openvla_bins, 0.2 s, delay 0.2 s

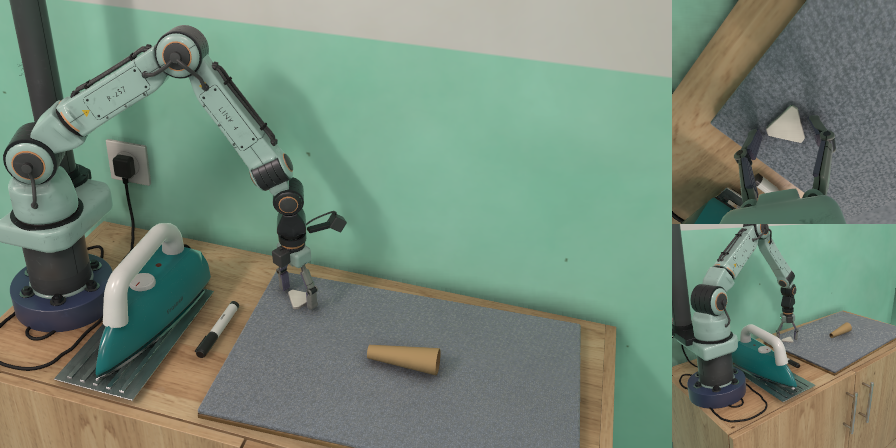R -65 118 1349, 5 81 59, 69 40 -60, 60. Camera 864, 2 -84 -54

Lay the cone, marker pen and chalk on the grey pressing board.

128 123 125 128 128 128 169
